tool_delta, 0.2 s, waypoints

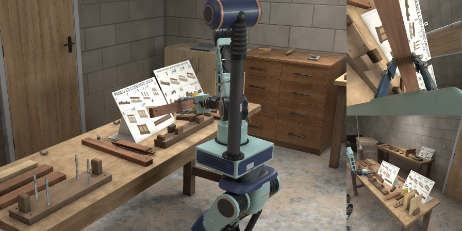R 36 723 2325, -78 27 56, -16 -96 24, 49. Base. Camera 905, 0 32 95, 100 0 0

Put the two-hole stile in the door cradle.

R458487480482502493490
